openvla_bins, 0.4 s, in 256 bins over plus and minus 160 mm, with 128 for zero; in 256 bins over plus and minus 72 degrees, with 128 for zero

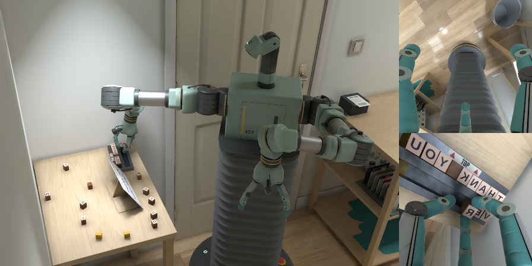R -359 65 2233, -28 83 49, -36 -56 74, 28, tips 0 -26 147, 17 10 147, -17 9 146. L 206 211 1494, -4 83 56, -92 19 -33, 142, tips 0 82 147, 71 -41 147, -71 -41 147. Base. Camera 1361, 4 -83 -56

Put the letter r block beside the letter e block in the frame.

126 130 129 131 133 121 23 128 128 128 128 128 128 128 128 128 128 128 128 128 128 128 255 128 128 128 128 128 128 128 128 128 128 128 128
